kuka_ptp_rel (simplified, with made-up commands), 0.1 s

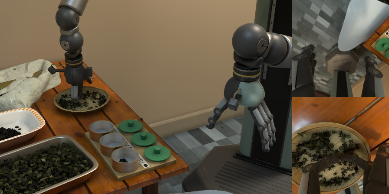R joints 51 74 -99 78 -49 -4 -113, 321 -584 4, -11 -5 -99, -88 -46 12, 5, tips 0 -11 128, 23 99 132, 0 11 131, -23 103 129. L joints 11 -4 -24 103 2 -115 113, 474 59 163, 0 0 -100, 0 -100 0, 126, tips 0 76 145, 23 -74 147, 0 -74 147, -23 -74 147. Torso joints 641. Base. Camera 1357 343 724, -75 -47 -46, -53 85 0

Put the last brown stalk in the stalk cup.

R: PTP_REL {A1 0.02, A2 0.00, A3 0.02, A4 -0.13, A5 -0.03, A6 0.07, A7 -0.10}
R: GRIP(8.5)
